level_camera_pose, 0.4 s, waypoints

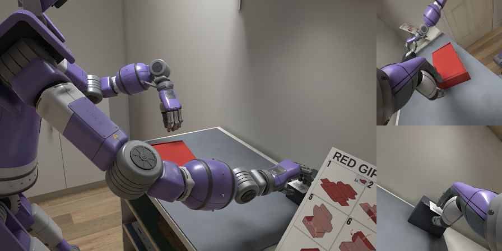R 321 506 821, 62 71 33, 63 -70 33, 30, tips 15 24 124, 21 69 125, 4 69 125, -13 70 122. L -64 472 1165, 0 100 0, -48 -1 88, 20, tips 15 -29 124, 21 -64 126, 4 -65 126, -12 -65 122. Base. Camera 1411, 1 37 93, 100 -2 0
R580626455562571533563430533030t500500500i500500500m500500500r500500500 L484618541500600500452499588020t500500500i500500500m500500500r500500500 B500500500

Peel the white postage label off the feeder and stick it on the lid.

R580627455562571533563429533025t500503500i500497500m500497500r500495500 L484618541500600500452500588020t500500501
